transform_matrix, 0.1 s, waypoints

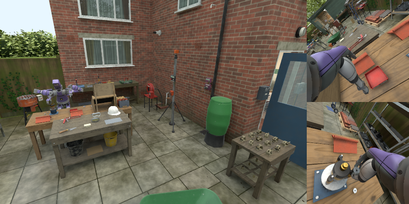R 497 -157 977, -1 -1 -100, 79 -62 0, 16, tips 21 31 124, 24 65 125, 6 60 124, -10 40 61. L 498 253 1098, 0 0 -100, -100 0 0, 72, tips 15 12 123, 15 -106 124, 6 -44 74, -10 -40 66. Base. Camera 4046 600 2097, -86 39 -34, 41 91 1
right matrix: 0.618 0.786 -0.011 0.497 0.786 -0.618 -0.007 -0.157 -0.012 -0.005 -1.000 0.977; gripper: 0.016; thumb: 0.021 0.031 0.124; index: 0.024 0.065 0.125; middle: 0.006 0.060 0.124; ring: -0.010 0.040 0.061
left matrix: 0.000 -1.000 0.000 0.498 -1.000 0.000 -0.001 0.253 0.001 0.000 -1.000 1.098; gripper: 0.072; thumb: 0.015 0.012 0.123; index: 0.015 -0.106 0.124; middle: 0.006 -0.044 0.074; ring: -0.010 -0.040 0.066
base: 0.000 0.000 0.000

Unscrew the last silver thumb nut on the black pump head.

right matrix: -0.048 0.999 -0.006 0.498 0.999 0.048 -0.002 -0.156 -0.002 -0.006 -1.000 0.977; gripper: 0.011; thumb: 0.019 0.031 0.124; index: 0.023 0.065 0.125; middle: 0.006 0.061 0.124; ring: -0.010 0.040 0.062
left matrix: 0.000 -1.000 0.000 0.498 -1.000 0.000 0.000 0.253 0.000 0.000 -1.000 1.098; gripper: 0.071; index: 0.016 -0.106 0.124
